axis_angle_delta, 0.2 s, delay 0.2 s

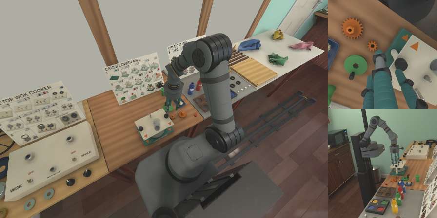R 386 -159 157, -1 0 -100, -96 29 1, 50. Base. Head -31 55. Camera 2 132 834, 49 -29 -82, -52 -86 0

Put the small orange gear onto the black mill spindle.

position: 0.5 -2.2 -5.1; rotation: -0.01 -0.01 1.00 25.7
base: 0.0 0.0 0.0
head: 0.1 0.0
